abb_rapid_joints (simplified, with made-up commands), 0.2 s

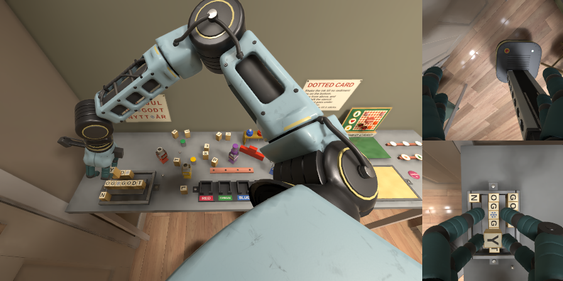R joints 116 17 -127 96 105 -42 115, 522 -7 153, 26 25 -93, 71 -71 1, 17, tips 19 -17 131, 19 17 131, -19 18 131, -19 -17 131. L joints 149 82 -118 141 119 -102 151, 282 259 297, 0 0 -100, 0 -100 0, 112, tips 19 66 131, 19 -66 131, -19 -66 131, -19 66 131. Torso joints 702. Base. Head -46 50. Camera 107 -54 598, 45 -46 -77, -71 -70 0
T_ROB_R: MoveAbsJ [116.5,17.1,-127.3,95.8,105.2,-41.8,114.9], v10, fine, tool0;
T_ROB_R: g_MoveTo 17.0;
T_ROB_R: Set_thumb [18.7,-16.6,131.3];
T_ROB_R: Set_index [18.6,16.5,130.9];
T_ROB_R: Set_middle [-18.6,17.6,131.3];
T_ROB_R: Set_ring [-18.6,-17.2,131.4];
T_ROB_L: MoveAbsJ [149.2,81.6,-118.4,141.5,118.9,-102.4,151.1], v10, fine, tool0;
T_ROB_L: g_MoveTo 111.7;
T_ROB_L: Set_thumb [18.6,66.1,131.1];
T_ROB_L: Set_index [18.6,-66.1,131.0];
T_ROB_L: Set_middle [-18.6,-66.1,131.0];
T_ROB_L: Set_ring [-18.6,66.1,131.0];
Set_torso [702.4];
Set_base [0.0,0.0,0.0];
Set_head [-45.5,50.0];

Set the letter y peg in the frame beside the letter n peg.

T_ROB_R: MoveAbsJ [110.6,11.9,-128.6,96.5,85.7,-31.5,133.7], v300, fine, tool0;
T_ROB_R: g_MoveTo 16.8;
T_ROB_R: Set_thumb [18.7,-16.8,130.6];
T_ROB_R: Set_middle [-18.6,4.6,126.3];
T_ROB_R: Set_ring [-18.6,-5.1,127.0];
T_ROB_L: MoveAbsJ [149.1,81.5,-118.5,141.5,118.8,-102.2,151.0], v10, fine, tool0;
Set_base [0.1,0.0,0.0];
